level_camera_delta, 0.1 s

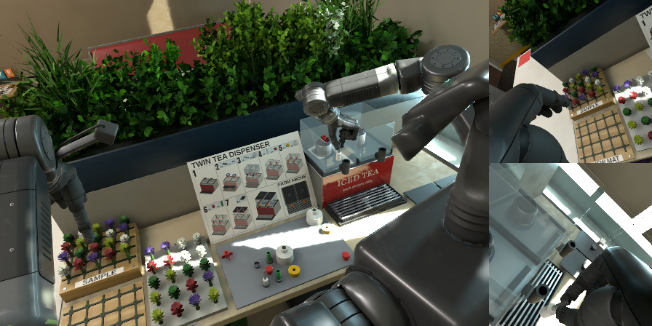R 234 575 883, 1 100 1, 90 -1 43, 0, tips 16 35 125, 17 53 126, 7 44 66, -10 42 58, -21 41 53. L -327 357 412, 0 100 0, 51 0 -86, 96, tips 15 12 123, 21 -106 124, 4 -106 125, -13 -107 122, -28 -104 102. Base. Camera 1670, -7 56 82, 99 13 0

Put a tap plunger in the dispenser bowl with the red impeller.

R526507523500511500500t501506499i501495499m500500502r500500501l500500501 L500500500500500500500 B500500500
